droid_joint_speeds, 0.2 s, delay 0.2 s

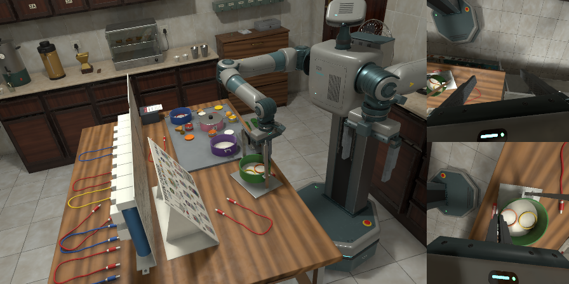R joints 96 9 -100 99 -86 80 0, 534 62 82, -1 0 -100, 100 0 -1, 3. L joints -19 123 22 100 121 -85 21, 507 502 305, 0 0 -100, 0 100 0, 128. Torso joints 689. Base. Camera 1219 963 915, -37 -76 -53, -86 49 -11

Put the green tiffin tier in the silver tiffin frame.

[-0.02, -0.01, -0.01, -0.02, -0.02, -0.01, -0.01, 1.00, -0.01, 0.00, 0.00, -0.01, 0.00, 0.00, 0.00, 0.00, 0.000, 0.000, 0.000, 0.00]
